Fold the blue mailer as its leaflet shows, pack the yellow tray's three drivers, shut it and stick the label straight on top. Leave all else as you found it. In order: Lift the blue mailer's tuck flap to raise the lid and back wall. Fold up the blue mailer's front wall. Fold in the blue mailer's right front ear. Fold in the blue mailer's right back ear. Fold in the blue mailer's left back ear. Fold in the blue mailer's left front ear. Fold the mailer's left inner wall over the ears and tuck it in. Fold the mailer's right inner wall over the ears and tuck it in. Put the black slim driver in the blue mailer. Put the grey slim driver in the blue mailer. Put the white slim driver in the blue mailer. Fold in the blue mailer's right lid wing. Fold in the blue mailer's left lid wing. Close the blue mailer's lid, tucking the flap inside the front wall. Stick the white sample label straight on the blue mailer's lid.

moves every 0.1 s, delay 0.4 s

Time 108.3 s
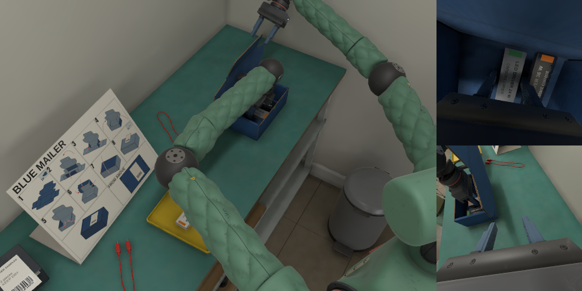C551 R543744580450567446422491561054e645731509 L538782522482598511553500585051e479723409

L504453486500503500500
L493468475500508500500e486488489
L484485463500514500500e470496475
L476495455500517500500e463505469
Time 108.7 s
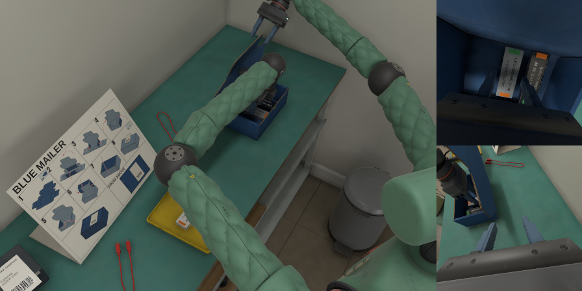C551 R543744580450567446422491561054e645731509 L539776521483598511553500585051e479719409

L474497452500519500500e460507463
L475499451499519500500e463508463
L476500452499519500500e464510460
L475499452499519499500e466508459
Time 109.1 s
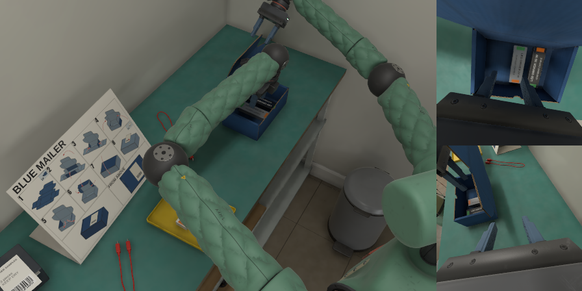C551 R543744580450567446422491561054e644732509 L537760511483598513563500578051e470713402

L474501452499519499500e467510456
L474499452499519500500e470509456
L475499451500519500500e472510454
L476498452500519500500e473508451
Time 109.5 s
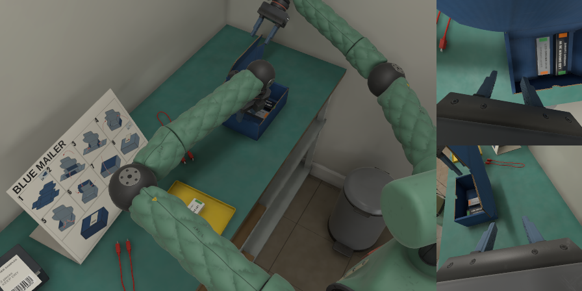C551 R543744580450567446422491561054e645731509 L527759491488598518582500557051e453713385

L475499452499519500500e476509451
L475500452499519500500e478509449
L474499451499519500500
L475499451499519500500
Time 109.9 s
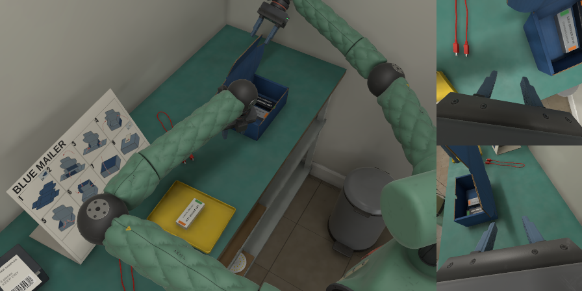C551 R543744580450568446422491561054e645731509 L517759474492598520593500536051e438715364

L475498452500519500503
L475499451500519500500
L475499451500518500500e491506443
L475499451499519500500e493505442
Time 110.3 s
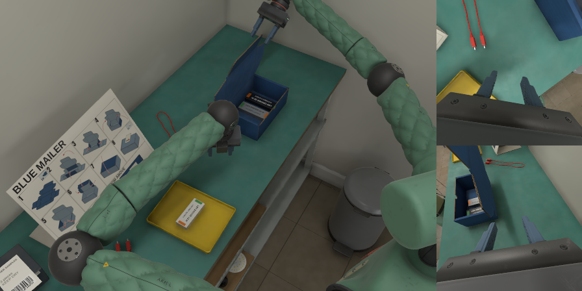C551 R543744580450567446422491561054e645731509 L505759451499598521600500505051e428717341

L474499451499519500500e497505443
L476501453499518500500e499507444
L479504458500516500500e501507450
L487519474500512500500e502513470
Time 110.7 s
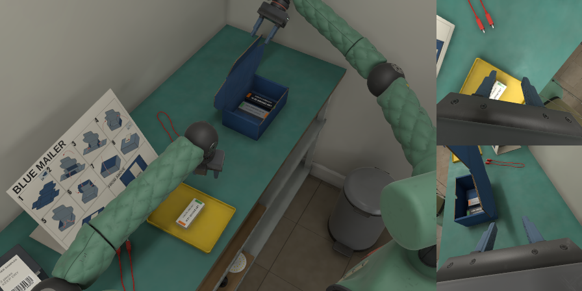C551 R543744580450567446422491561054e645731509 L495759431504598521597501477054e423720315

L496532490499506500500e501515492
L501526499499502500500
L501509500
hold
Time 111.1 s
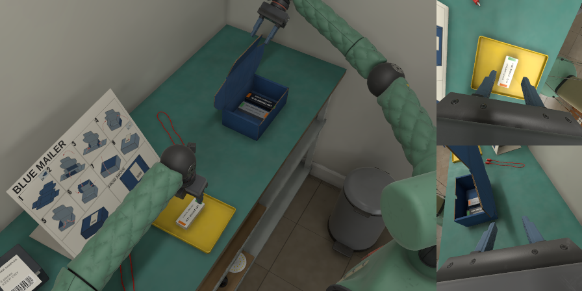C551 R543744580450568446422491561054e644731509 L484760412510598519588501452054e422722290

hold
hold
hold
hold
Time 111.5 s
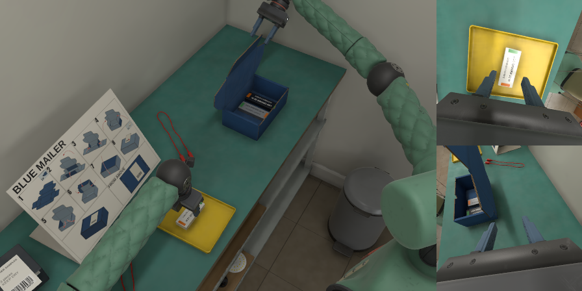C551 R542744580450568446422491561054e644731509 L483770409511598517585500447054e422725286

hold
hold
L501499500
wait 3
L501506502
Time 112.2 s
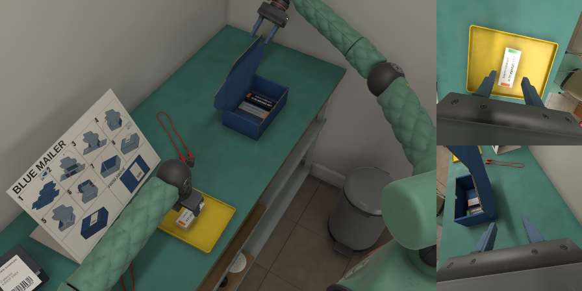C551 R543744580450568446422491561054e644731509 L483770409511598517585500448054e422725287

L502514504501501500500
L502518504
L502518503500501499500
L503518503
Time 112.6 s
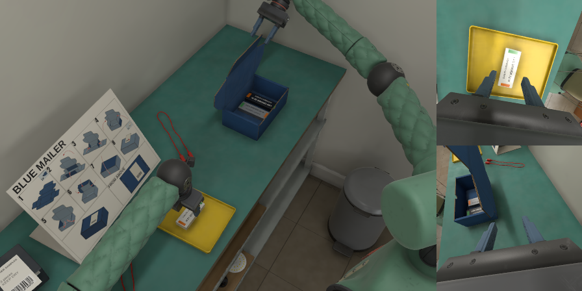C551 R543744580450568446422491561054e644731509 L483770410511598517585500448054e422725287

L503518503
L502511501
L501503500
hold
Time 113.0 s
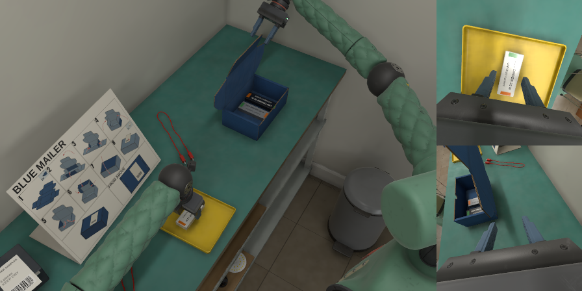C551 R543744580450568446422491561054e644731509 L484778412512598518584500446054e422729288

L501499499500500500460
L500498499500500500460
L500498499500500500460
L500499499500500500460
L501499499500500500490
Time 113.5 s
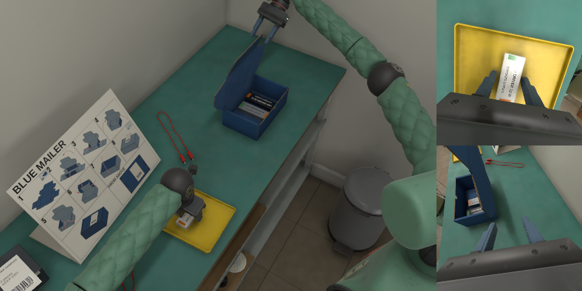C551 R543744580450568446422491561054e644731509 L485782412512598518584500446054e422731290

L501499499500500500490
L500499499500500500490
hold
hold
hold
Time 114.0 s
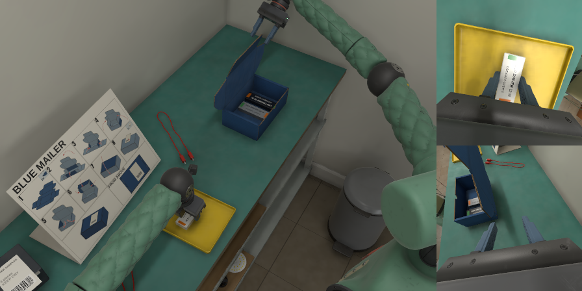C551 R543744580450568446422491561054e644731509 L485782412512598518584499446039e422731290

hold
L500477498
L499455497e498482502
L500449500500498501500e498480508
L504457505500495501500e498485514
L509470516500491500500e498488527
L513481525500487500500
L517492532500484500500
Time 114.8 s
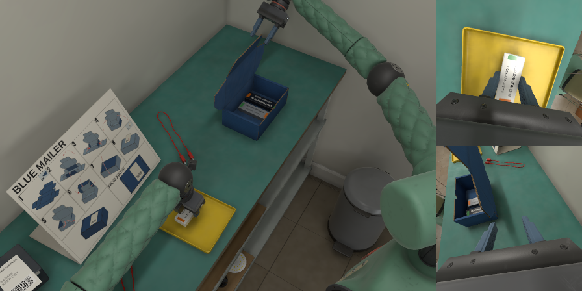C551 R542744580450568446422491561054e644731509 L484773412512598518584499446039e422727289

L519495536501483500500
L520497536501482500500
L520497536501481500500
L520497537500481500500e507497551
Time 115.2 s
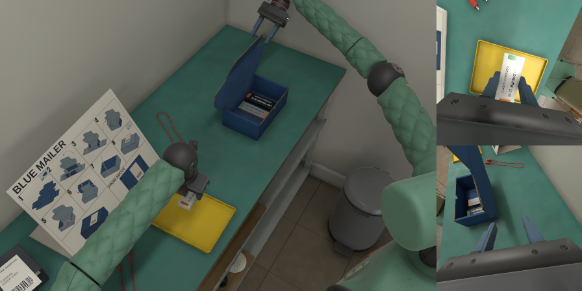C551 R543744580450568446422491561054e644731509 L487760418509598519590500457039e422721298

L520498537500482500500e510497552
L520497536501482500500e512498550
L520498536501481500500e515498551
L519497536500481500500e516496549
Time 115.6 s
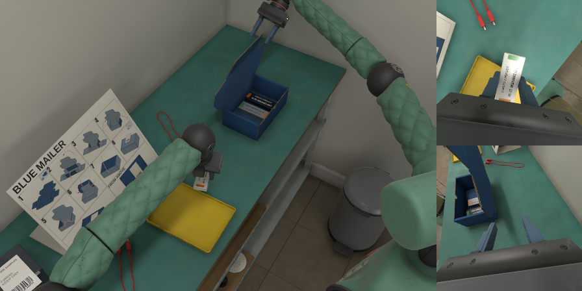C551 R543744580450568446422491561054e644731509 L496759434504598521599500483039e423720319

L519496536500482500500
L520496536501482500500
L520496535501482500500
L519497535501482500500
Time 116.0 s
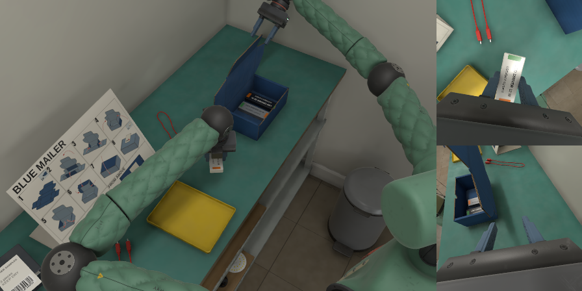C551 R543744580450567446422491561054e645731509 L504759450498598521599500511039e428717340

L519497536501481500500
L519497535501481500500e526497543
L520497535500482500500
L520497536500482500500
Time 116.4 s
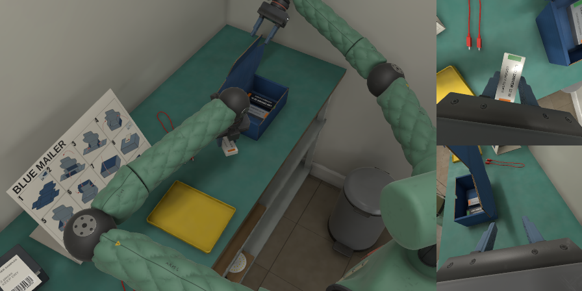C551 R543744580450567446422491561054e645732509 L513758466493598519593500537039e436715359

L520498536501481500500
L520497536501481501500
L519497536501482501500e534500538
L516502538501487500500e535502537
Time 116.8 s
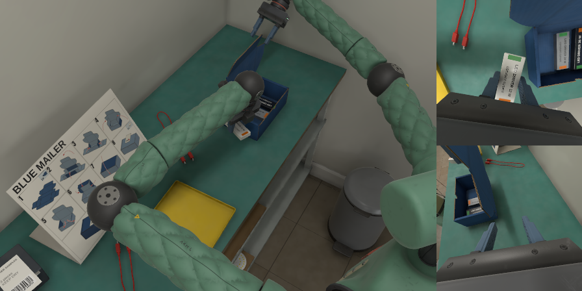C551 R543744580450567446422491561054e645731509 L521757481488598516579500561039e446713376

L511506539501492500500e533506533
L505505525501496500500
hold
hold
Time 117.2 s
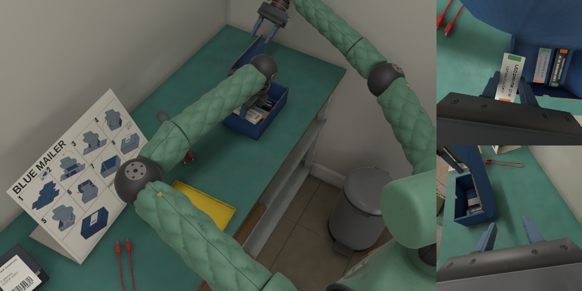C551 R543744580450567446422491561054e645731509 L529757497483598512560501580039e460712392

hold
L501498499
hold
hold
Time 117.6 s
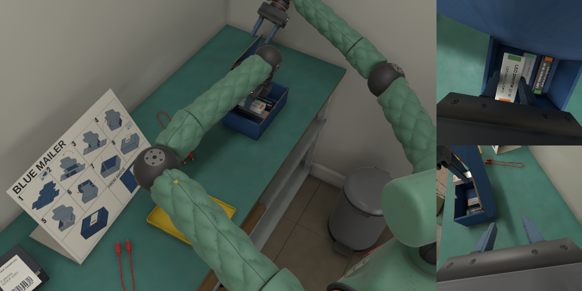C551 R543744580450567446422491561054e645731509 L532760509482598511553500585039e468712400

hold
hold
L500498498
hold
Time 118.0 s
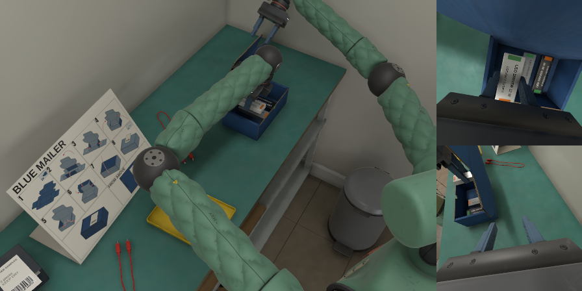C551 R543744580450567446422491561054e645731509 L533759509482598512553500585039e468712400

L500498498
hold
L500498498
hold
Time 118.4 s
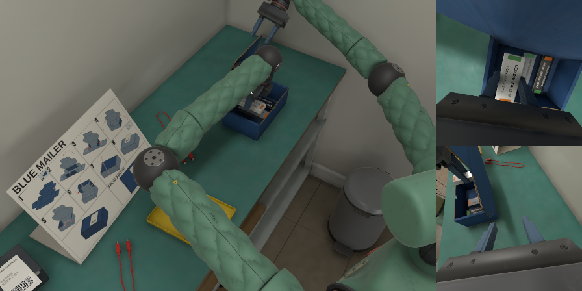C551 R543744580450567446422491561054e645731509 L532759509482598512553500585039e468712400

hold
L498510499499500500500
L496523500
L496533501
L496537501e502525503
L497536500e503524503
L498529500e503520502
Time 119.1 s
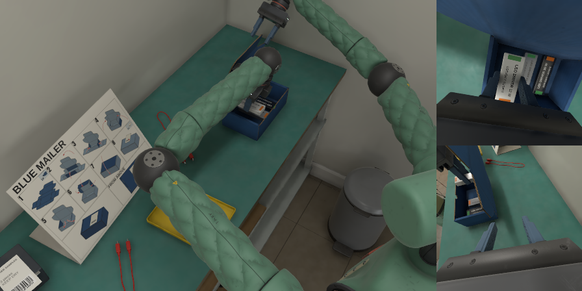C551 R543744580450567446422491561054e645731509 L532763508482598511553501585039e467713400

L499522499e503517502
L500514499e504512503
L500508499
hold
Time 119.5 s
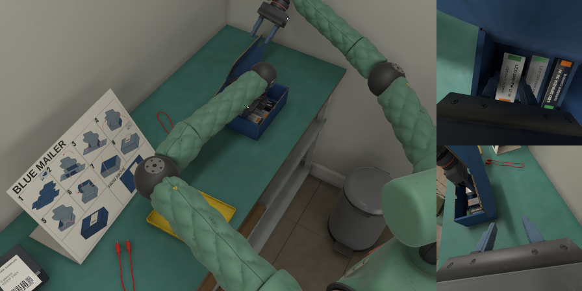C551 R543744580450568446422491561054e645731509 L530778509482598511553501585039e467721400

hold
hold
R492501490494497503500
R485503481487493505500
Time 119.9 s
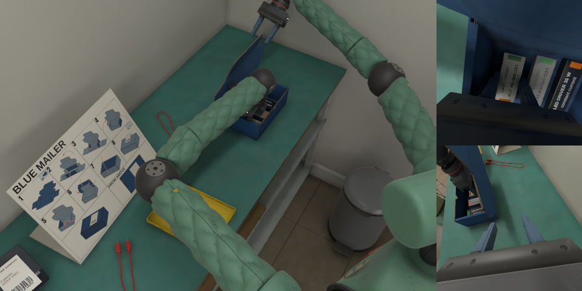C551 R543744580450568446422491561054e645731509 L530783509482598511553500585039e467724400

R484506478486492506500
R491503479488493506500
R505501480494496505500
R515499481499498505500
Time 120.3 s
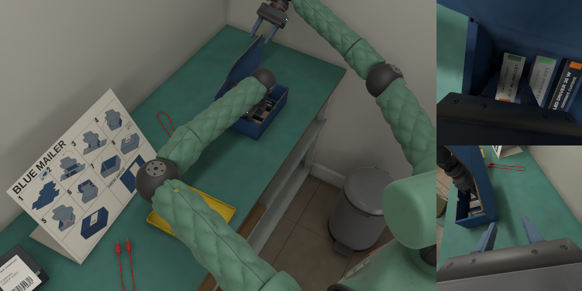C551 R541745577450563441420492560054e643732509 L530783509482598511553500585039e467724400

R520499481502500505500
R516499479503500504504e531515498
R510499477e523511498
R504498475500500501506e516510498
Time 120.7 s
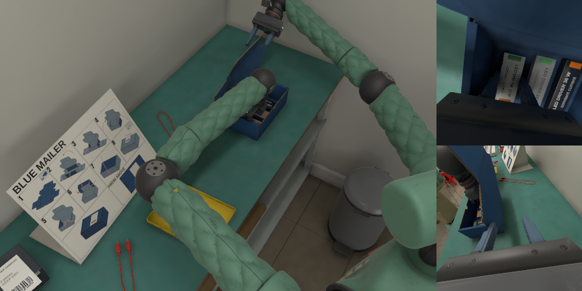C551 R539747569451550429416493554054e639739508 L530783510482598511553500585039e467724400

R498498474499500499500
R494497475498500498500
R491495475497500497500
R490494477497500496488
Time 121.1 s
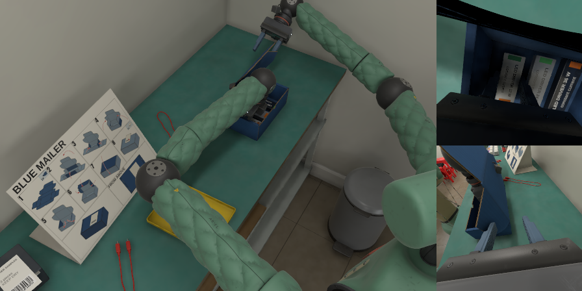C551 R545747561449550430416488553060e655746507 L530783510482598511553500585039e467724400

R488494481497500496500
R485495484498500497468
R485497489
R487497492500500500484
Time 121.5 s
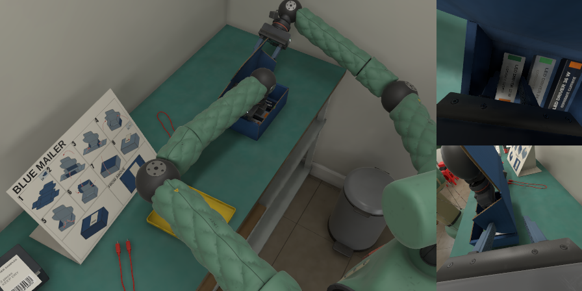C551 R543746551450550429416492554060e660749507 L530783510482598511553500585039e467724400

R490498496
R493498498500501500497e488498501
R495498498
R499498498500500500500
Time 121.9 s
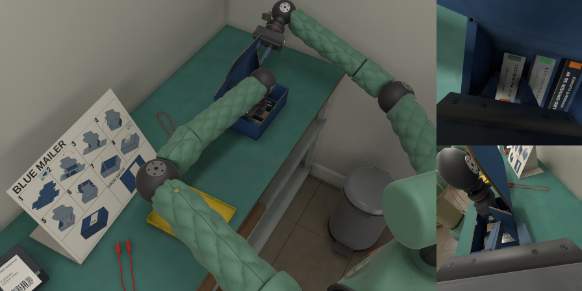C551 R537745546452550428416496553018e658749507 L530783510482598511553500585039e467724400

hold
R500498498500500500495
R499498499500500500495
hold
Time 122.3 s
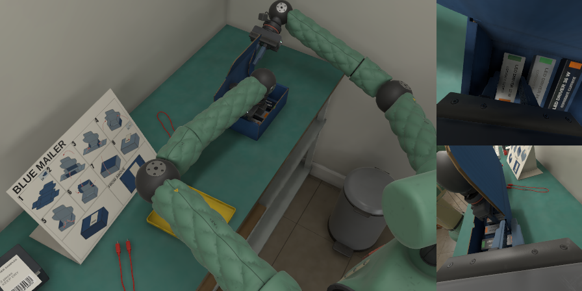C551 R534745545452550428416496554010e656748507 L530783510482598511553500585039e467724400

hold
hold
hold
L499505498500500499512
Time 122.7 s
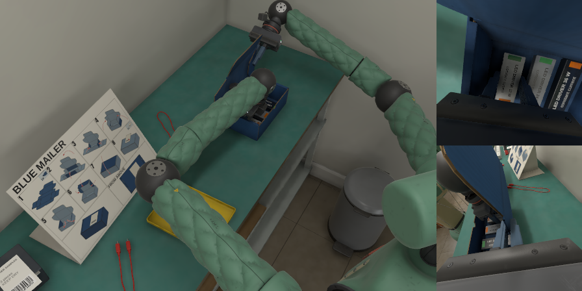C551 R534745545453550427415497553007e655748507 L530783510482598511553500585039e467724400

hold
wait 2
R500498498 L501496498
L503484497
L506467495500500500493
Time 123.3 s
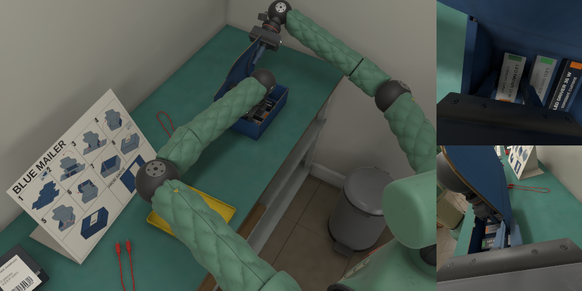C551 R534745545453550427415497553007e655748507 L530783509482598511553500585051e467725400

Re493502500 L508453493e505479504
L506451490501500499484e499479498
L500456484504500497500e490485490
L489467476507501495487
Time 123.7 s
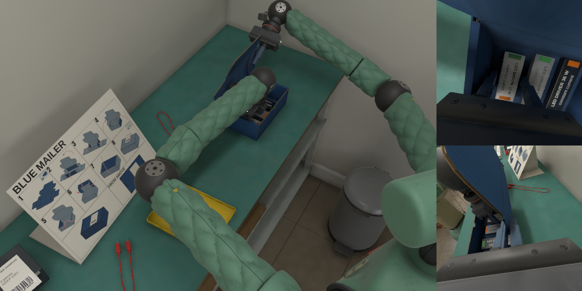C551 R534745545453550427415497553007e655748507 L531779509483598511553500585051e467724400

L478475468510501492500
L473482463512500490488
L472483462513500490500
R500499499 L471484466513500490490e462518446
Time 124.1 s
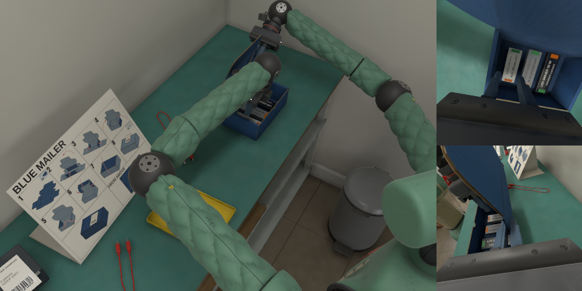C551 R535745545453550427415496553006e656748507 L532761504485598515554495584025e464715397

L469485473512500490500
L463486486512501490500
L459490502511501491500
L456492514510501491500
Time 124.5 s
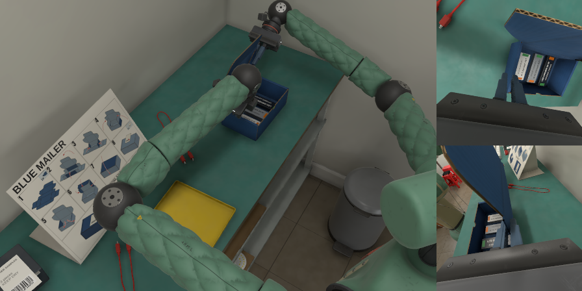C551 R534745545453550427415497553006e656748507 L521753489498595532552474581000e447718377

L459492519510501491500e493521482
L474493521508501494500e499513496
L494493522505500497500
L514496516
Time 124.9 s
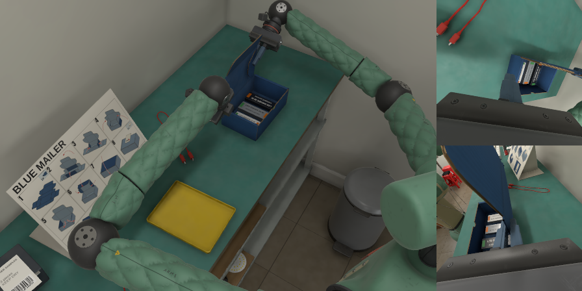C551 R535745545452550427415496553006e656749507 L505748486512587548548453574000e435725357

L525497501
L528499492
L527499494
L526499501
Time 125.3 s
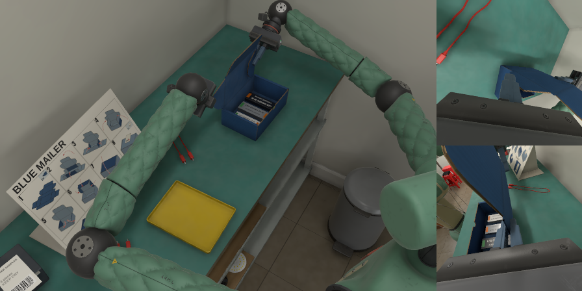C551 R534745545452550427415497553006e656748507 L497746496519581555544443569000e433730354

L525498506
L523497511e512499523
L519495515e513498524
L514493517e513499523
